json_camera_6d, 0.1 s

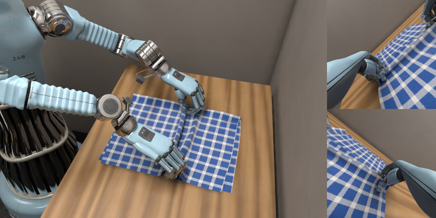R 3 164 909, -1 74 67, 93 25 -27, 28, tips 16 67 126, 25 111 127, 7 111 127, -11 111 123, -28 114 106. L 87 4 1091, -2 74 67, -92 -27 28, 0, tips 17 -75 126, 24 -92 127, 6 -92 126, -11 -90 123, -28 -93 106. Camera 752, 2 -74 -67
{"right": {"position": [0.003, 0.164, 0.909], "rotation": [0.365, -0.621, 0.693, 0.931, 0.252, -0.265], "gripper": 0.028, "thumb": [0.016, 0.067, 0.126], "index": [0.025, 0.111, 0.127], "middle": [0.007, 0.111, 0.127], "ring": [-0.011, 0.111, 0.123], "little": [-0.028, 0.114, 0.106]}, "left": {"position": [0.087, 0.004, 1.091], "rotation": [-0.390, 0.615, -0.685, -0.920, -0.274, 0.279], "gripper": 0.000, "thumb": [0.017, -0.075, 0.126], "index": [0.024, -0.092, 0.127], "middle": [0.006, -0.092, 0.126], "ring": [-0.011, -0.090, 0.123], "little": [-0.028, -0.093, 0.106]}}

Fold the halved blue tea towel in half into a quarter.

{"right": {"position": [0.004, 0.169, 0.913], "rotation": [0.366, -0.621, 0.693, 0.931, 0.246, -0.271], "gripper": 0.027, "thumb": [0.016, 0.067, 0.126], "index": [0.025, 0.111, 0.127], "middle": [0.007, 0.111, 0.127], "ring": [-0.011, 0.112, 0.123], "little": [-0.028, 0.114, 0.106]}, "left": {"position": [0.087, 0.006, 1.094], "rotation": [-0.389, 0.615, -0.686, -0.921, -0.276, 0.275], "gripper": 0.000, "thumb": [0.018, -0.088, 0.122], "index": [0.022, -0.083, 0.123], "middle": [0.006, -0.087, 0.125], "ring": [-0.011, -0.091, 0.123], "little": [-0.027, -0.093, 0.106]}}
